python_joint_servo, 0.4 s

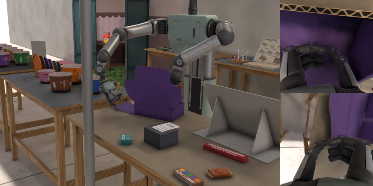R joints 84 28 -117 54 -49 36 30, 643 -204 25, -5 44 -90, -9 89 44, 0, tips 0 0 145, 23 11 108, 0 12 108, -23 11 108. L joints 90 30 -120 92 -49 -8 67, 575 143 19, 19 -11 -98, -9 99 -13, 0, tips 0 -2 143, 23 -11 109, 0 -12 108, -23 -11 108. Torso joints 783. Base. Camera 2153 1114 625, -78 -58 -25, -60 80 1
right.servo_j([1.466, 0.483, -2.047, 0.935, -0.863, 0.632, 0.527])
right.gripper.move(0.000)
right.move_thumb(0.000, 0.000, 0.145)
right.move_index(0.023, 0.011, 0.108)
right.move_middle(0.000, 0.012, 0.108)
right.move_ring(-0.023, 0.011, 0.108)
left.servo_j([1.570, 0.523, -2.090, 1.613, -0.862, -0.140, 1.171])
left.gripper.move(0.000)
left.move_thumb(0.000, -0.002, 0.143)
left.move_index(0.023, -0.011, 0.109)
left.move_middle(0.000, -0.012, 0.108)
left.move_ring(-0.023, -0.011, 0.108)
torso.move(0.783)
base.move(0.000, 0.000, 0.000)

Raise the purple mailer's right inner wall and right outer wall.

right.servo_j([1.427, 0.479, -1.990, 0.969, -0.834, 0.603, 0.556])
left.servo_j([1.552, 0.513, -2.104, 1.593, -0.858, -0.147, 1.165])
left.gripper.move(0.022)
left.move_thumb(0.000, 0.028, 0.154)
left.move_middle(0.000, -0.012, 0.109)
torso.move(0.782)
